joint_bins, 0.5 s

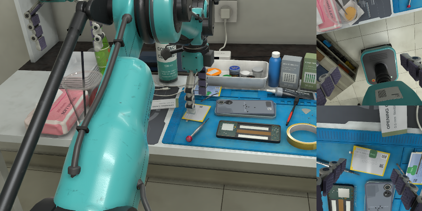R joints 0 66 115 0 90 -80, 754 -178 798, 1 0 -100, 98 -17 1, 93. L joints -16 12 104 0 90 16, 507 45 1058, 0 0 -100, 0 -100 0, 116. Torso joints 105. Camera -175 -328 1364, 82 23 -52, 23 -97 -8

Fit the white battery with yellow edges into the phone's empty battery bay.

128 135 136 127 127 128 204 128 128 128 128 128 128 255 128
